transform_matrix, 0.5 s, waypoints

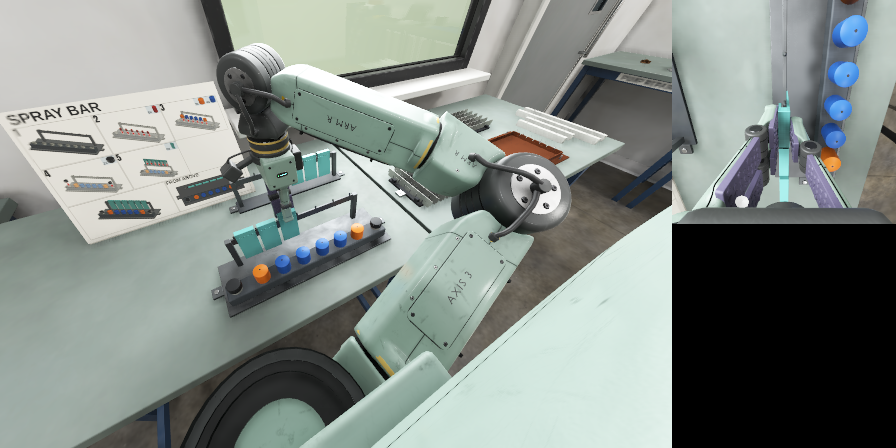R 572 -117 114, 0 0 -100, -100 2 0, 11. Base. Camera 224 -39 452, 58 -34 -74, -50 -87 0
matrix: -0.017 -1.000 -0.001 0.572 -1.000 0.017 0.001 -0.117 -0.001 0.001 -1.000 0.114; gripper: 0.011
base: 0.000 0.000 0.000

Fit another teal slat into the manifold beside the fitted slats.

matrix: -0.017 -1.000 -0.001 0.572 -1.000 0.017 0.000 -0.117 0.000 0.001 -1.000 0.107; gripper: 0.024
